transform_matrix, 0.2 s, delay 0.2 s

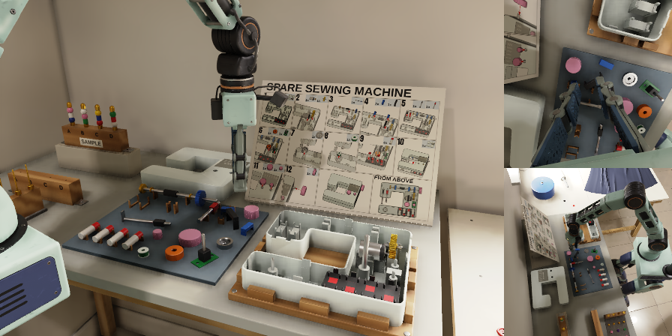R 511 -46 113, 0 1 -100, -73 -68 -1, 28. Base. Camera -104 -544 449, 74 56 -37, 60 -80 -2
matrix: 0.684 -0.730 0.005 0.511 -0.730 -0.683 0.013 -0.046 -0.006 -0.013 -1.000 0.113; gripper: 0.028
base: 0.000 0.000 0.000

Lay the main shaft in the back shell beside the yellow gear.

matrix: 0.426 -0.905 0.007 0.505 -0.905 -0.425 0.017 0.055 -0.012 -0.014 -1.000 0.104
